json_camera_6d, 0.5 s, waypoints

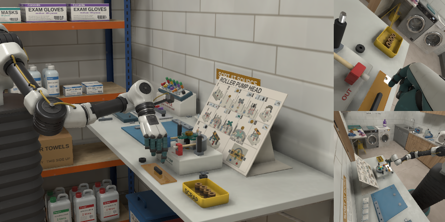R -29 148 1456, 0 97 24, 43 22 -88, 38, tips 15 10 124, 15 83 126, 6 43 74, -10 40 66, -21 39 60. Base. Camera 554, 0 -97 -24
{"arm": {"position": [-0.029, 0.148, 1.456], "rotation": [0.903, -0.106, 0.417, 0.430, 0.216, -0.876], "gripper": 0.038, "thumb": [0.015, 0.010, 0.124], "index": [0.015, 0.083, 0.126], "middle": [0.006, 0.043, 0.074], "ring": [-0.010, 0.040, 0.066], "little": [-0.021, 0.039, 0.060]}, "base": [0.000, 0.000, 0.000]}

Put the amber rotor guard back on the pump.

{"arm": {"position": [-0.030, 0.187, 1.466], "rotation": [0.910, -0.101, 0.402, 0.415, 0.218, -0.883], "gripper": 0.038, "thumb": [0.015, 0.010, 0.124], "index": [0.015, 0.083, 0.126], "middle": [0.006, 0.044, 0.074], "ring": [-0.010, 0.040, 0.066], "little": [-0.021, 0.039, 0.060]}, "base": [0.000, 0.000, 0.000]}
